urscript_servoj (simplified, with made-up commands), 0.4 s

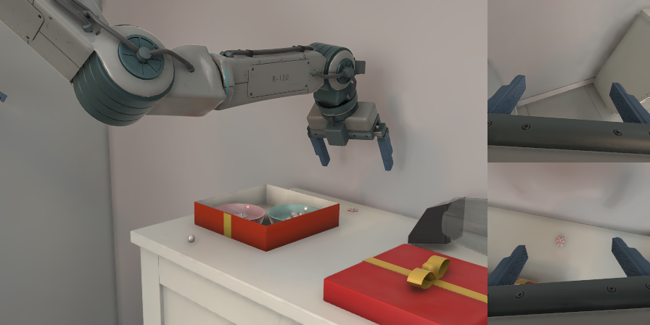R joints 28 35 59 38 -59 161, 709 -602 907, 56 -6 -83, -2 -100 6, 110. L joints 14 28 89 71 -65 135, 656 314 974, 57 -62 -54, -68 -72 11, 110. Torso joints 870. Camera -283 -964 1138, 84 50 -22, 52 -86 0
right: servoj([0.4961, 0.6088, 1.0350, 0.6553, -1.0241, 2.8142])
right: rq_move(0)
left: servoj([0.2499, 0.4824, 1.5498, 1.2429, -1.1296, 2.3493])
left: rq_move(0)
set_torso([0.870])

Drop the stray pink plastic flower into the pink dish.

right: servoj([0.5257, 0.5793, 1.0156, 0.6318, -1.0160, 2.9021])
